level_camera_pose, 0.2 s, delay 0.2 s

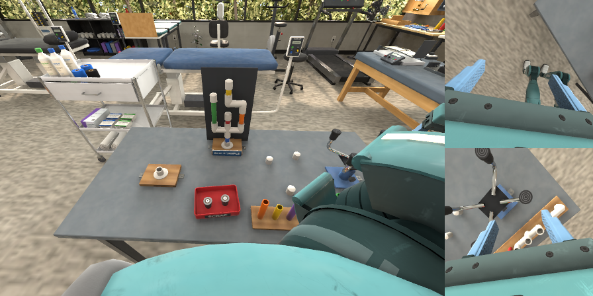R 566 307 328, 17 96 24, 83 0 -56, 75. L -501 261 55, 0 100 0, 82 0 57, 110. Base. Head -34 44. Camera 581, 0 69 72, 100 0 0
R642577332517596524583500444075 L375565264500600500582500557110 B500500500 E500500

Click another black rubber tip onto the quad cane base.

done
